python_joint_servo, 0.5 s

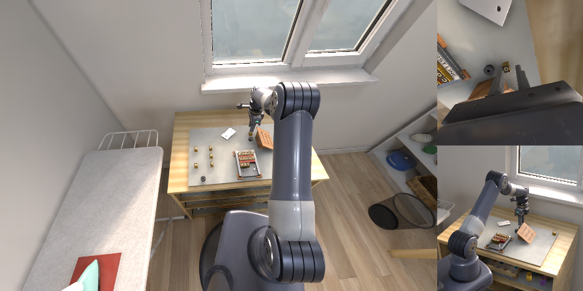R joints -14 60 58 0 62 -93, 626 144 65, 0 0 -100, 96 29 0, 26. Torso joints 509. Base. Head 15 55. Camera 12 173 724, 55 15 -82, 26 -97 0
arm.servo_j([-0.247, 1.047, 1.007, 0.002, 1.090, -1.623])
arm.gripper.move(0.026)
torso.move(0.509)
base.move(0.000, 0.000, 0.000)
head.move(0.260, 0.958)

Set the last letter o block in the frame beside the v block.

arm.servo_j([-0.243, 1.059, 1.057, 0.002, 1.027, -1.627])
